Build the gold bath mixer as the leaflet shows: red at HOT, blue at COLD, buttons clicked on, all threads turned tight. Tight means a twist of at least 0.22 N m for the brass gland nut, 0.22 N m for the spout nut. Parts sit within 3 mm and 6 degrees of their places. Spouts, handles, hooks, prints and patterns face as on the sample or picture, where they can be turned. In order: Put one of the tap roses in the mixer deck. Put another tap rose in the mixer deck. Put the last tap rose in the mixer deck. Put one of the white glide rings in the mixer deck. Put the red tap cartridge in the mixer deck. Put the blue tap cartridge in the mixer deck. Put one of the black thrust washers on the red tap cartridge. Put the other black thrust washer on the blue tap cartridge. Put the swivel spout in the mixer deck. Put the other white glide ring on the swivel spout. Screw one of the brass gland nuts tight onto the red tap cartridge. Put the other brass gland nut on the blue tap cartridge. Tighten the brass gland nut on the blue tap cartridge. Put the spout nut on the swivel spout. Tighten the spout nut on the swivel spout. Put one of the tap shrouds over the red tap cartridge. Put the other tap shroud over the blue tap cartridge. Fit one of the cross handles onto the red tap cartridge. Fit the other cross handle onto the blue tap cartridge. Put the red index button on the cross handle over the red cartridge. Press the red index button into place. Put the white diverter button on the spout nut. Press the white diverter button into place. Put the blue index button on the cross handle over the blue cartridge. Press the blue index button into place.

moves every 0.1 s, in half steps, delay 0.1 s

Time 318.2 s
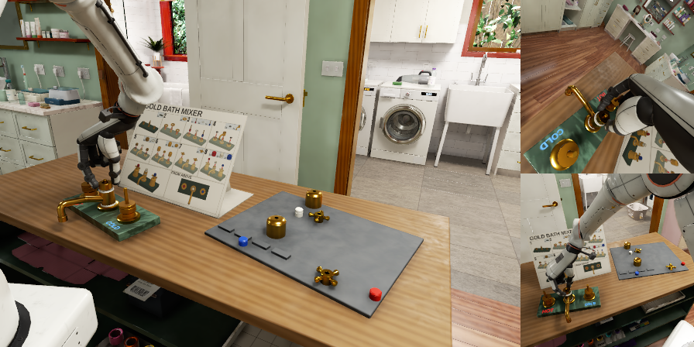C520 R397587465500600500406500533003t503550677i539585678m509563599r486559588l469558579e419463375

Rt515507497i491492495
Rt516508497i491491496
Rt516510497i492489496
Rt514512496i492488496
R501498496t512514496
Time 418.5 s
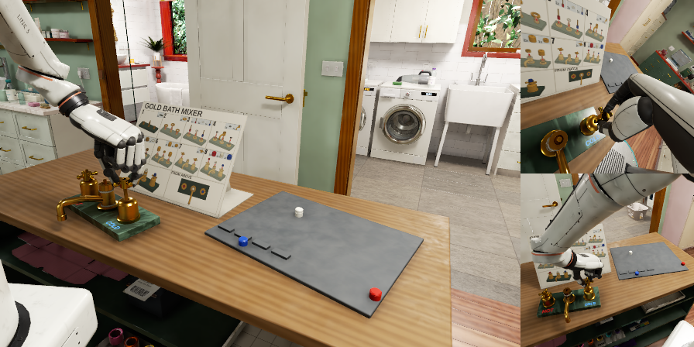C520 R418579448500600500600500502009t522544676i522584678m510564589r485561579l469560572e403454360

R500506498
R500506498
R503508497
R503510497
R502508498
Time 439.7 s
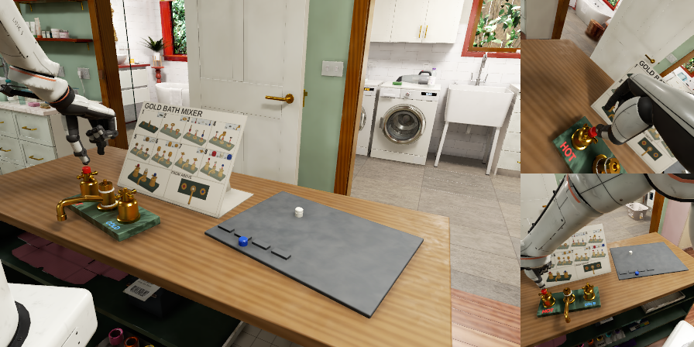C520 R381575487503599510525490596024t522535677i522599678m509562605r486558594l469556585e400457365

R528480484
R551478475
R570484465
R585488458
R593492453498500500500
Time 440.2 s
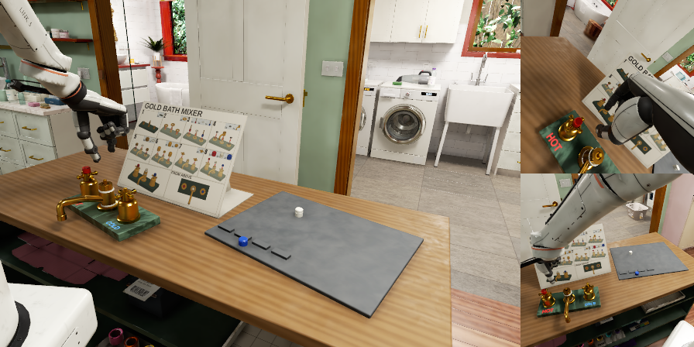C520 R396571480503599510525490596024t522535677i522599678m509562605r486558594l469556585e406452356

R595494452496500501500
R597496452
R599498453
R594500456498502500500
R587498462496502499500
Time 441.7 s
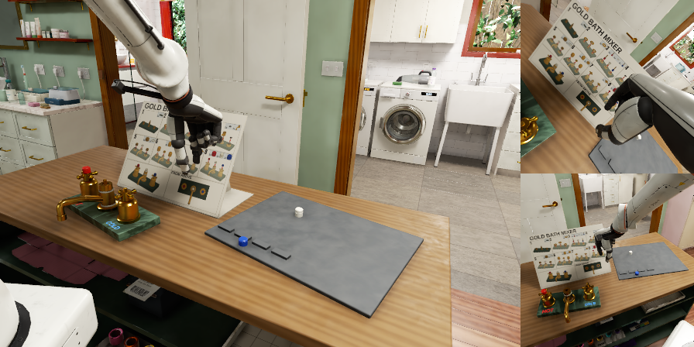C520 R462570457501600505526495597024t522535677i522599678m509562605r486558594l469556585e422449344

R608500494498500500500
R609500498496500499500
R606500504
R607498508
R603502509498500498500
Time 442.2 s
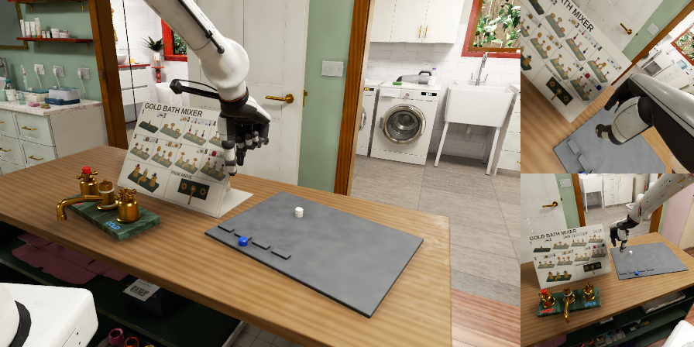C520 R491570458500600502525498597024t522535677i522599678m509562605r486558594l469556585e435454352

R604508511
R600518510
R596528512500502500500
R590544510
R580558510500500498500
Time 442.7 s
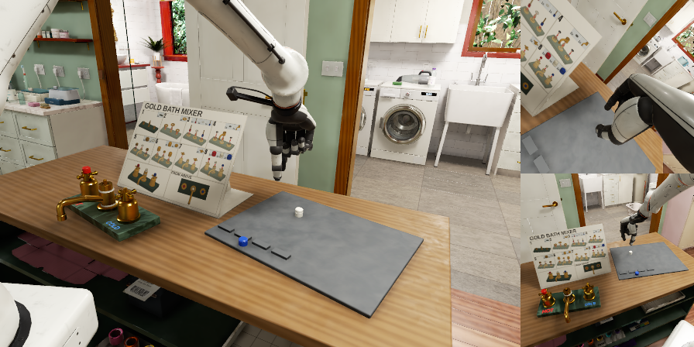C520 R519578461499600500526500597024t522535677i522599678m509562605r486558594l469556585e452466362

R558572507
R538578505
R518570502
R506554501
R498528500
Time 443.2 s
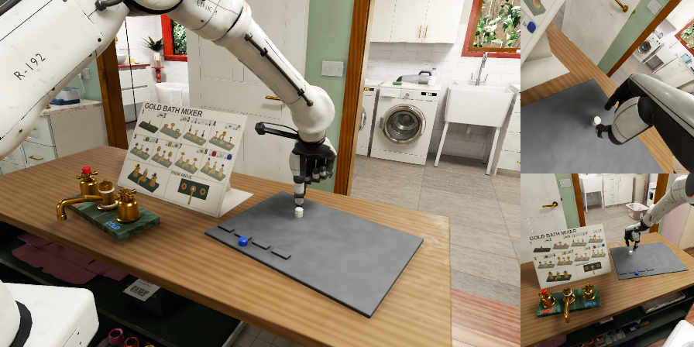C520 R530597463499600500525500597024t521535677i522599678m509562605r486558594l469556585e462478369

hold
R496496499500500498500
hold
hold
hold
hold
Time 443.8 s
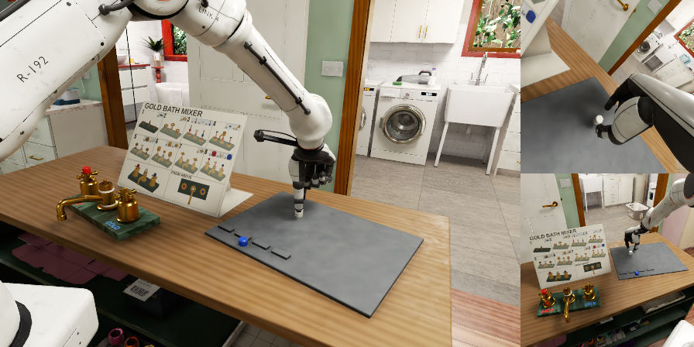C520 R529598463500600500525500597024t521535677i522599678m509562605r486558594l469556585e462478369

hold
R497498497
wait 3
Rt500502500
R498508498t500506500i500495500
R498518498
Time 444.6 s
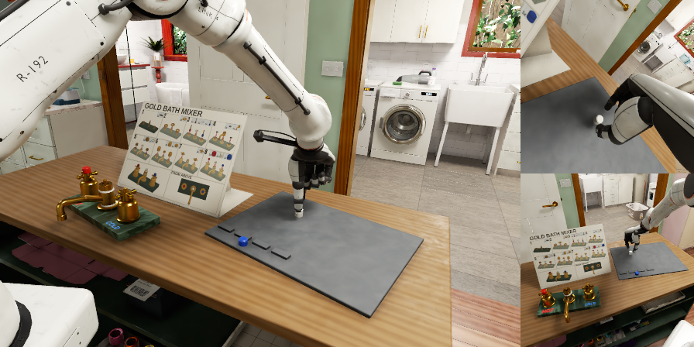C520 R529599463500600500525500597021t522537677i522598678m509562605r486558594l469556585e463478369

R498528498t500505500i500495500
R498530498t500505500i500494500
R498520498t500505500
Rt500505500i500494500
Rt499505500i500494500
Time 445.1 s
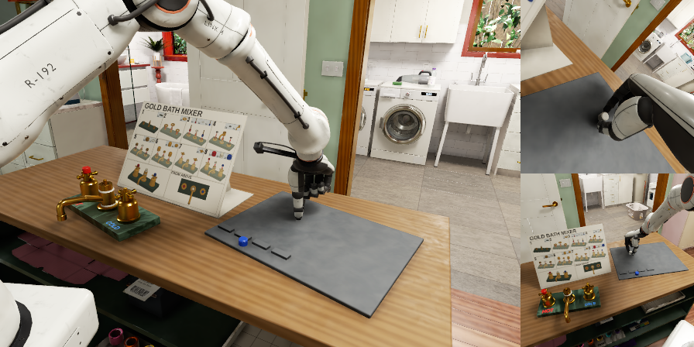C520 R529605463500600500525500597008t522546677i522589678m509562605r486558594l469556585e464481371

Rt499505500i500494500
Rt500502499i500497499
Rt501505498i501494498m500500499r500500498l501500499
Rt501509497i501491497m500499495r500500496l501501496
Rt501511497i501491497r500500496
Rt501511497i501490497m500500495r500500496l501501496
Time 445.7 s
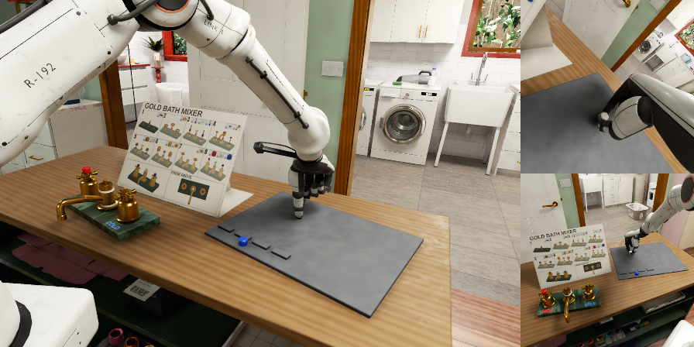C520 R529605462500600500525500597005t521547677i522586678m509562602r486558591l470556582e464481371

Rm500500495r500500496l501501497
R498496500r500500496l500501497
R496480499m500500496r500501496l500500497
R492462498m500500496r500501496l500501497
R479444495
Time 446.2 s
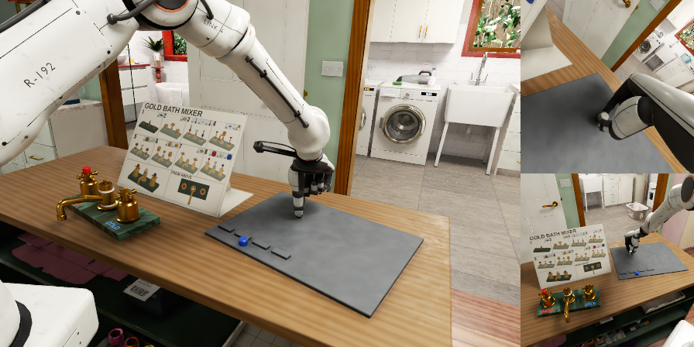C520 R529602463500600500525500597005t521548677i522585678m509562595r486558585l470557577e463479370

R461438493m500500496r499501496l500501497
R434440491
R415450487m500501497r499502498l500501498
R403464484
R399476485m500502498r500502499
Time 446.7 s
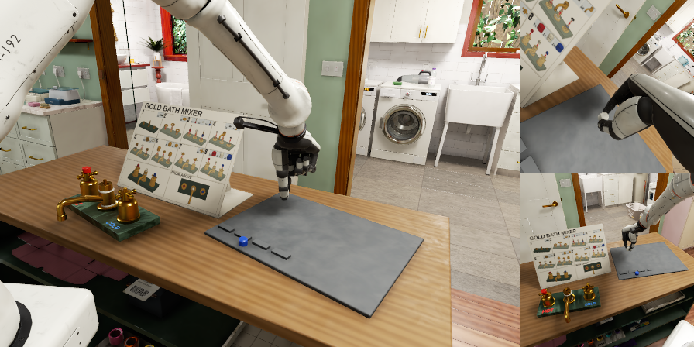C520 R513588460501600501526499597005t521548677i522585678m510563590r486560580l469559573e449465363

R397484485
R397486485
R396490487
R396492489
R397492493
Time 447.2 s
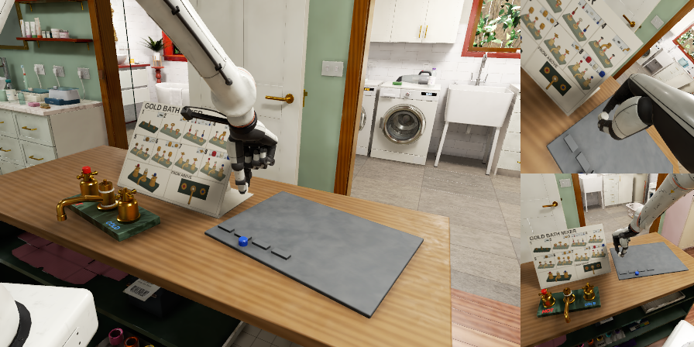C520 R485584457501600501526499597006t521548677i522585678m510564589r486561580l469560573e434455355

R395490495
R394490496
R398490499
R411492502
R423492503
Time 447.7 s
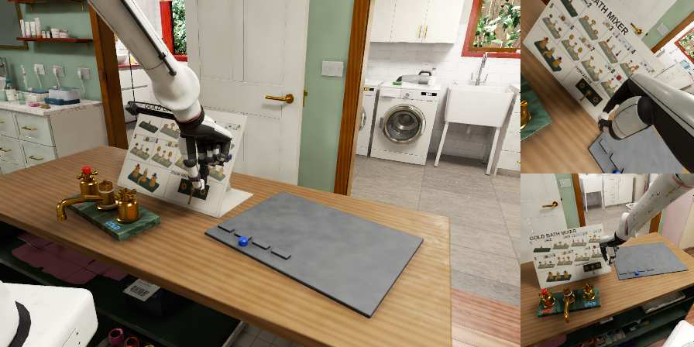C520 R457582456501600501525499597006t521548677i522585678m510564589r486561580l469560573e423450349

R427492504
R431490505
R435492506
R435494508
R426494510
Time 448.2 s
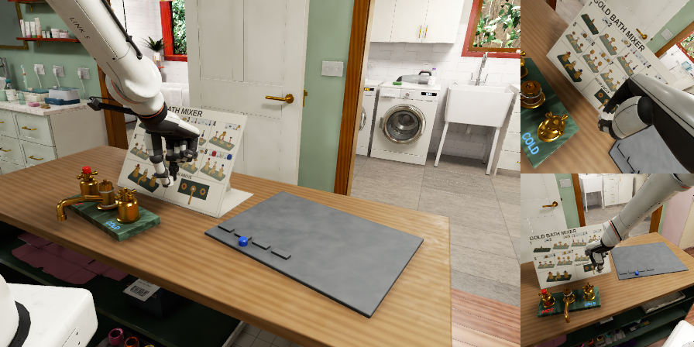C520 R439580457501600500525500597006t521548677i522585678m510564589r486561580l469560573e417449347

R422494511500500502500
R415492512
R407492514
R402492515
R403492513
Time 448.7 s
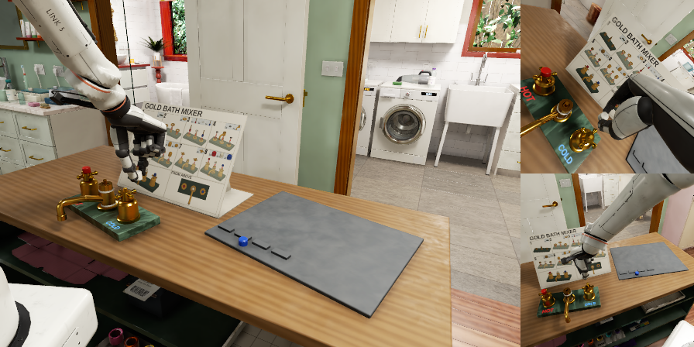C520 R416578461501600500525500597006t521548677i522585678m510564589r486561580l469560573e411449347

R413494511
R434500510
R460502505
R483502502
hold
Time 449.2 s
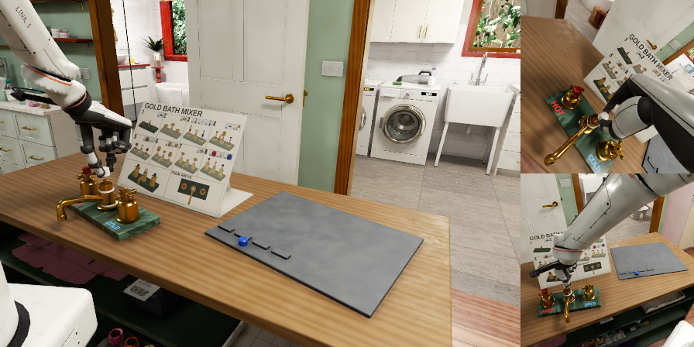C520 R398577464501600500526500597006t521548677i522585678m510564589r486561580l469560573e407450350

hold
hold
R501498496
hold
R501502496
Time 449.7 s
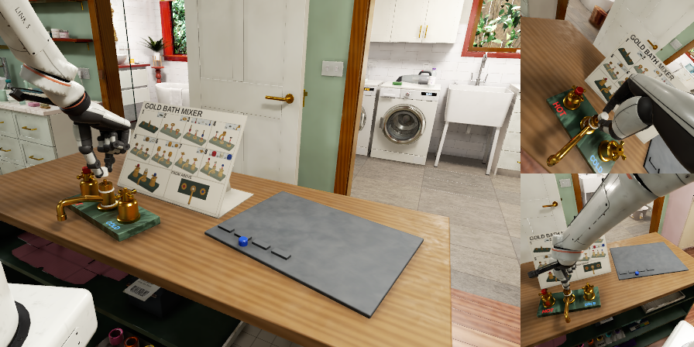C520 R397578464500600500525500597006t521548677i522585678m510564589r486561580l469560573e407450350

R503506497
R502510498
R502510498
R502508498
R500508498
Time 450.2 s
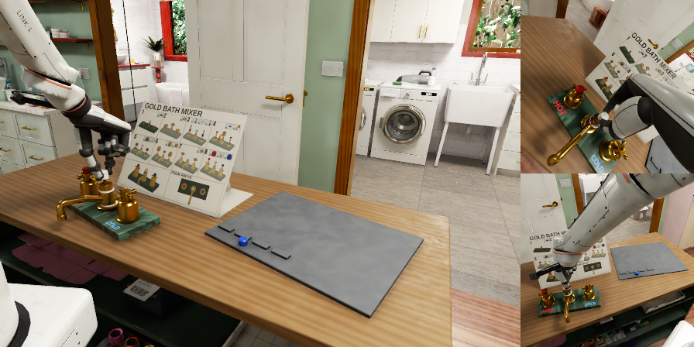C520 R398580464500600500525500597006t521548677i522585678m510564589r486561580l469560573e407450351

R500510498
R500510498
R502508498
R502508498
hold
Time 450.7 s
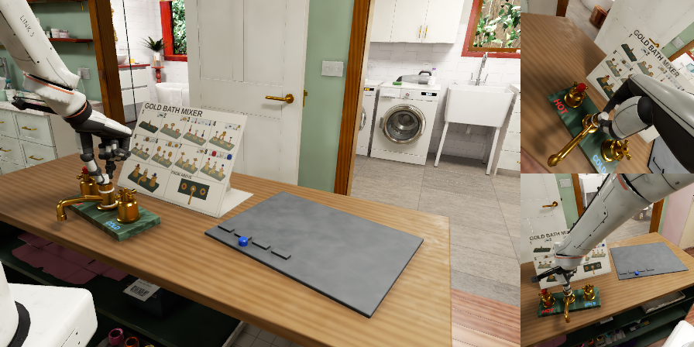C520 R398583464500600500525500597006t521548677i522585678m510564589r486561580l469560573e407451353

R500504498
R500498498
hold
hold
hold
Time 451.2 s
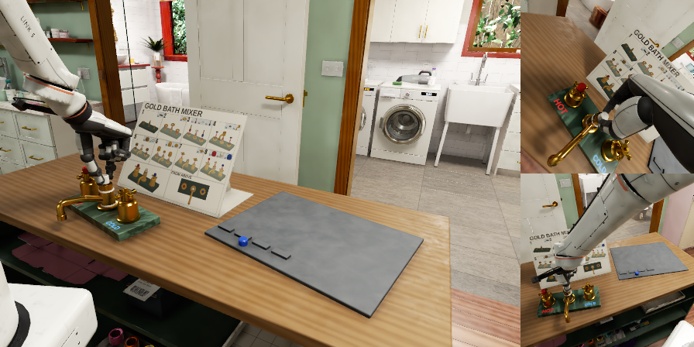C520 R398583464500600500525500597006t521548676i522586678m510564589r486561580l469560573e407451353

hold
Rt501506499i501494499
R502496498t500501500i500499500
R502494498t500499500i500501500
R502490498t500499500i500501500
R500480498t500498499i500502499
R500472498t500497500i499502500
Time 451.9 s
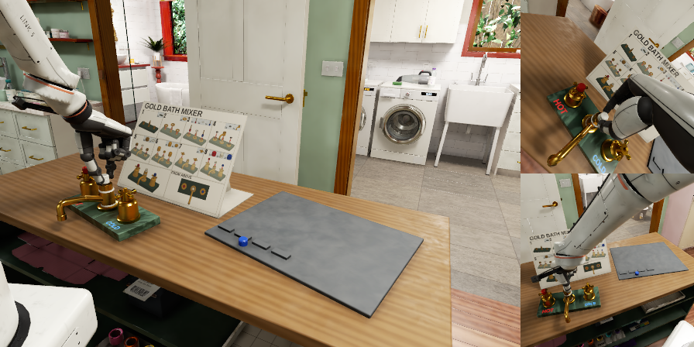C520 R398582464500600500525500597009t521546677i522588679m510564589r486561580l469560573e407451352

R500470500t500492500i499508500m500500503r500498503l500499502
R502472502502500500500t500490500i499509500m499498510r500499505l501497507
R506480510504500499500m499499507r500496507l500498504
R509490516507500497500i500503500m499499509r500498508l501497505
R511498525511500496500m500499507r500499507l501498504
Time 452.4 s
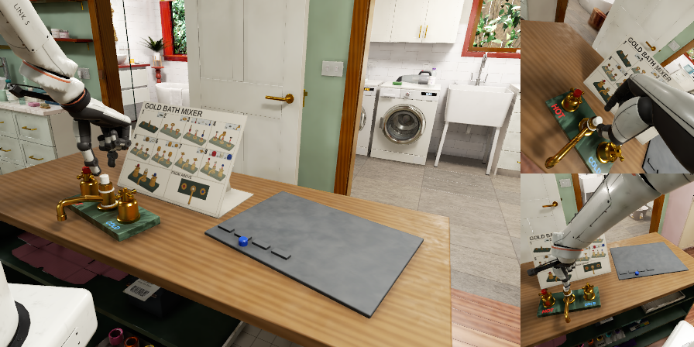C520 R398575466501600502525498597023t521535676i521598678m509563597r486557587l469557578e408450349

R510502527513500497500m500499507l501498504
R508506518509500498500m500500503r500500503l501500503
R506508512506500499500m500501502
R503512505l500501502
R500518498
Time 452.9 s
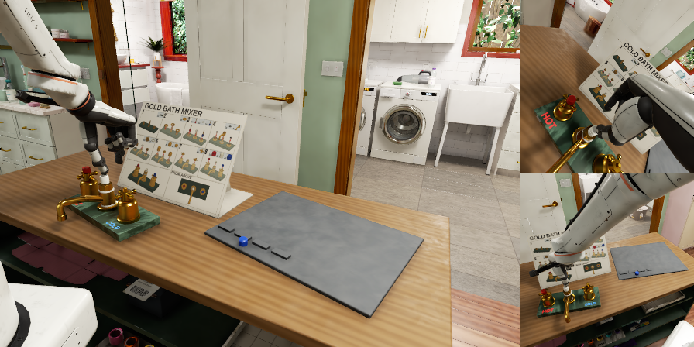C520 R400577472503599510525490596024t521535676i521598678m509562604r486557593l470555583e407451353

R501526496
R500534498t501499501
R502542498
R504550499t503498502
R505554497t504499502
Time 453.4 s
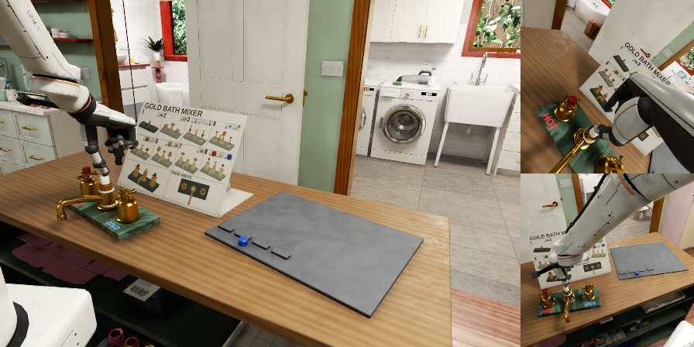C520 R400577472501599511524489596025t518534675i521598678m509562605r486557593l469556584e407451354

Rt505501502
R503546486t506505502
R502536482t507508501
R502524480t508510501
R502510482t508511500
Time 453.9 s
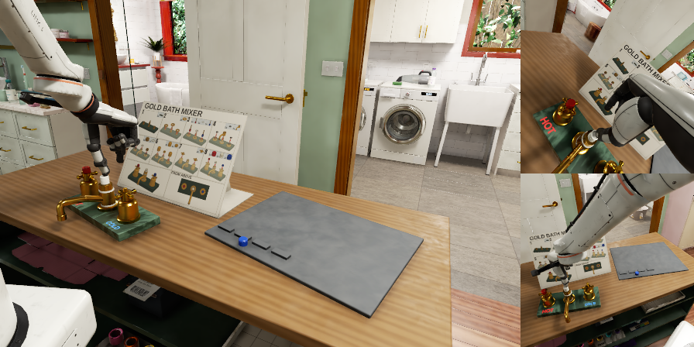C520 R400577474501599511524489596030t519529678i521598678m509562605r486557593l469556584e408452354

R499498485t507510500
R497488493t506507499
R500484502t504503499
Rt497497499
R502494498t495495500
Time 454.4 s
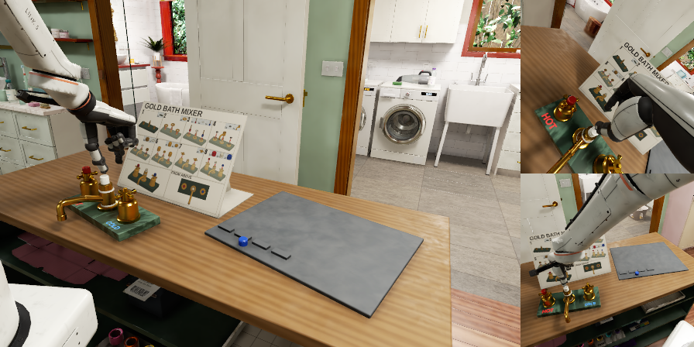C520 R400576472502600510525490596018t526541677i521598678m509562605r486557593l469556584e407451352

Rt496495500
hold
hold
R502500498
R507500497
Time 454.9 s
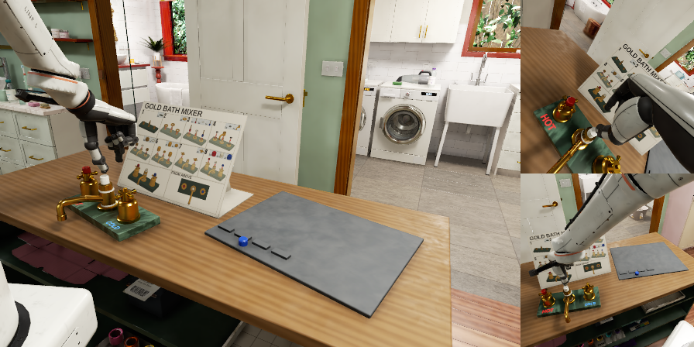C520 R400575472503599510525489596024t522535677i521598678m509562605r486557593l469556584e407451352

hold
R502498498
hold
hold
R514488491500504500500
R531480482500508500500
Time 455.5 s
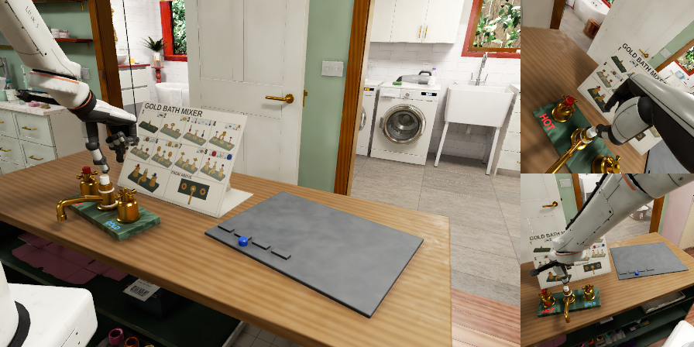C520 R401575472503599510525490596024t522535677i521598678m509562605r486557593l469556584e408450351

R549478474500518500500
R563484467498528500500
R568488464498534502500
R565494466498538502500
R560496469498538500500
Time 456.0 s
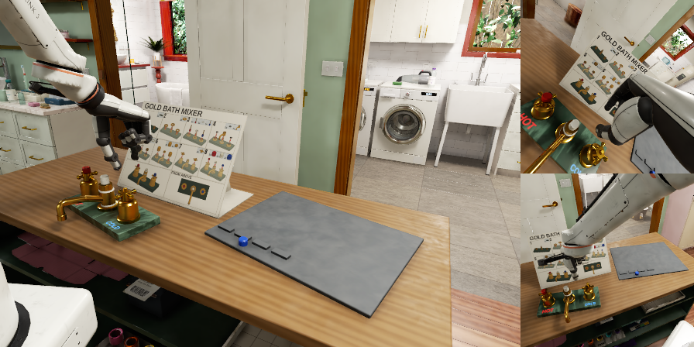C520 R416571464504600509547491588024t522535677i521598678m509562605r486557593l469556584e410448344

R558498470498536500500
R556498472498536500500
R553498473496536499500
R553498473496538499500
R551500473498538502500
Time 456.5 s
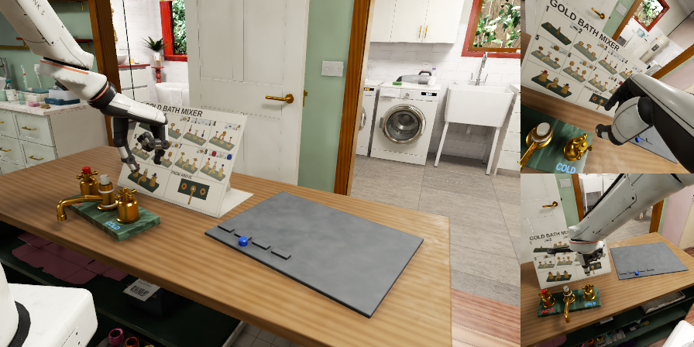C520 R431570456505600506574492567024t522535677i521598678m509562605r486557593l469556584e411448343

R551500475498538502500
R551498475498536500500
R549500474498536500500
R549500474498538500500
R548498476498538502500
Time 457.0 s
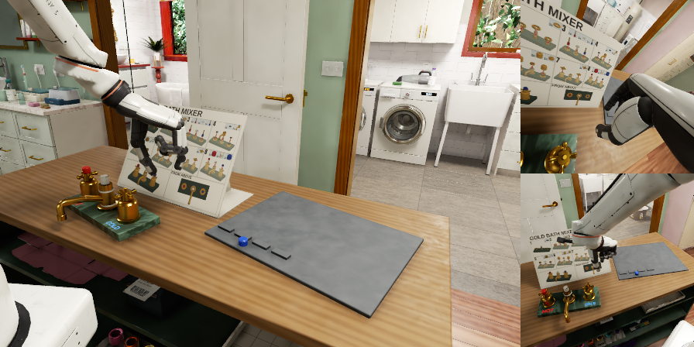C520 R445570449505600503593494537024t522535677i521598678m509562605r486557593l469556584e412449346

R551500475498536502500
R548500476500536500500
R551500475500538500500
R551500475498536502500
R551502473498536502500
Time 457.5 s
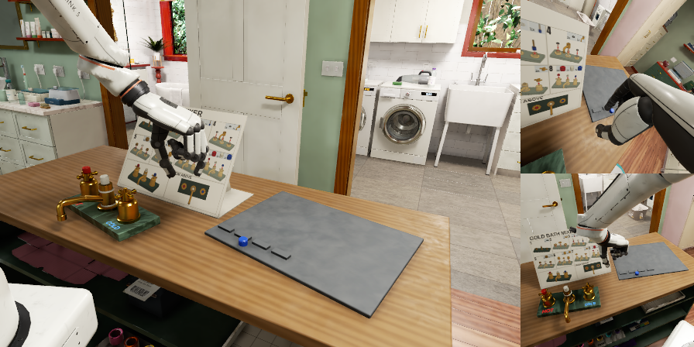C520 R458570443504600501600496503024t522535677i521598678m509562605r486557593l469556584e415450351

R551504473500536500500
R553506473500536500500
R555510474500538502500
R556514472500536502500
R556520470500536500500
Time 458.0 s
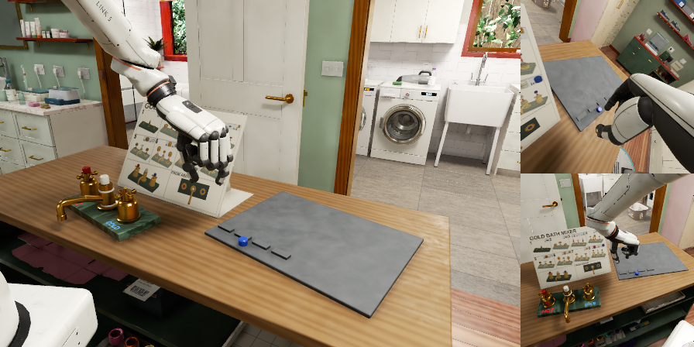C520 R473572436501600500595499468024t522535677i521598678m509562605r486557593l469556584e420453357

R557526468500536500500
R556540470500536500500
R554552471500534500500
R547570476500524500500
R535582481500514500500
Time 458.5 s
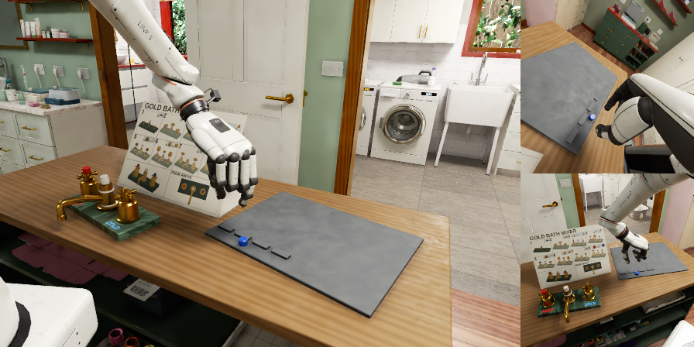C520 R488584428500600500579500439024t522535677i521598678m509562605r486557593l469556584e429460367

R521574490
R510560494
R501532496
hold
hold
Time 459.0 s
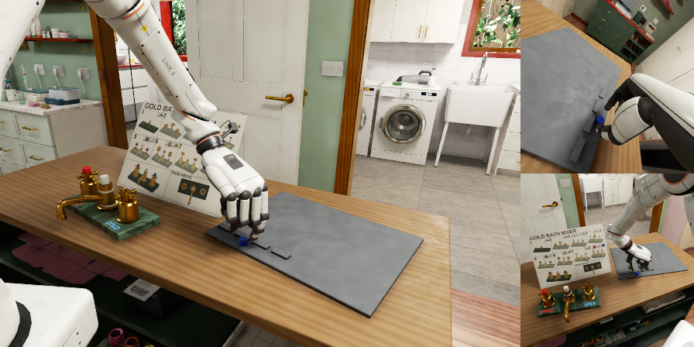C520 R492599426500600500577500436024t522535677i521598678m509562605r486557593l469556584e433465373

hold
hold
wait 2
R496498499
hold
hold
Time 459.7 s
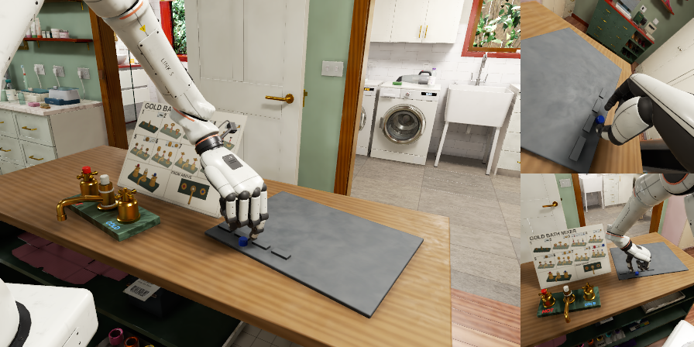C520 R491599426500600500577500436024t522535677i521598678m509562605r486557593l469556584e433465373

hold
R499510494t499506500i500494500
R498520491
R497526493t500505500i500494500
R498524498t500504500i500494500
